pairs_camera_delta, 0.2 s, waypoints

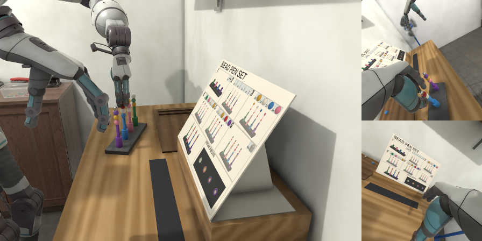R -224 -1 535, 0 93 36, 100 0 -1, 119, tips 21 -14 152, 30 130 154, 6 130 155. L -225 -77 1033, -1 93 37, -34 -35 87, 21, tips 21 -37 153, 34 -79 155, 9 -79 154. Base. Camera 482, -1 -93 -37

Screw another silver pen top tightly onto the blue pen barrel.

R: position x=-1 y=+0 z=+1 rotation rx=+0.1 ry=+0.0 rz=-0.2 thumb thumb_x=+0 thumb_y=+0 thumb_z=+0 index index_x=+0 index_y=+0 index_z=+0 | L: rotation rx=-0.5 ry=-12.3 rz=-5.5 grip=+1 thumb thumb_x=+0 thumb_y=+0 thumb_z=+0 middle middle_x=+0 middle_y=+0 middle_z=+0 | base forward=-1 left=+1 turn_left=+0.0
